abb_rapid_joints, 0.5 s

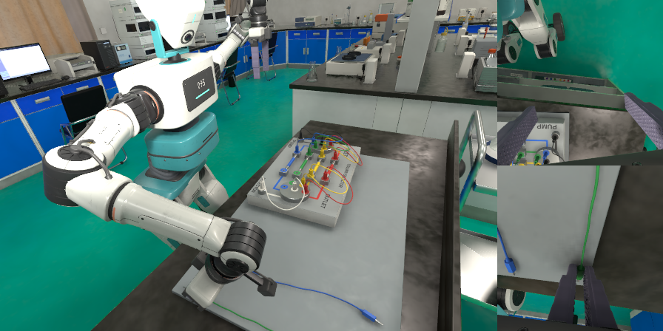R joints 99 69 -120 76 -72 104 15, 316 -491 27, -57 11 -82, -19 -98 0, 11. L joints 158 73 -112 123 -49 115 -124, 260 320 305, 0 0 -100, 0 100 0, 128. Torso joints 303. Base. Camera 583 -778 558, -31 79 -52, 95 31 -8
T_ROB_R: MoveAbsJ [99.0,68.6,-119.9,75.8,-71.8,104.1,15.2], vmax, fine, tool0;
T_ROB_R: g_MoveTo 11.4;
T_ROB_L: MoveAbsJ [157.7,72.9,-111.7,123.0,-48.6,115.0,-124.1], vmax, fine, tool0;
T_ROB_L: g_MoveTo 128.0;
Set_torso [302.6];
Set_base [0.0,0.0,0.0];

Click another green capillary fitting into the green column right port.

T_ROB_R: MoveAbsJ [102.1,66.4,-120.6,75.9,-69.7,105.4,17.3], vmax, fine, tool0;
T_ROB_R: g_MoveTo 0.0;
T_ROB_L: MoveAbsJ [157.6,73.3,-111.8,123.4,-48.9,114.8,-124.1], vmax, fine, tool0;
Set_torso [305.0];
